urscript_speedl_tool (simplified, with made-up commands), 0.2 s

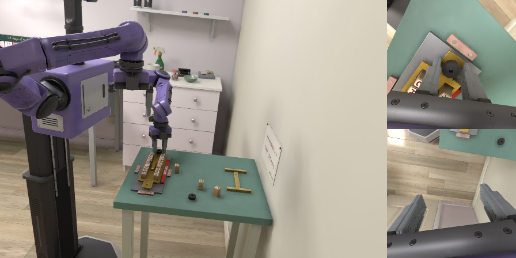R -160 294 819, 0 100 0, 96 0 28, 94. L -103 627 1235, 0 100 0, 91 0 42, 36. Base. Camera 666, 4 38 93, 100 -10 0

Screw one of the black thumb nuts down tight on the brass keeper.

right: speedl(in_tool([0.000, 0.000, 0.000, 0.00, 0.00, 0.00]), a=5)
right: rq_move(0)
left: speedl(in_tool([0.002, -0.003, -0.002, 0.00, 0.00, 0.38]), a=5)
left: rq_move(248)
set_base([0.000, 0.000, 0.00])
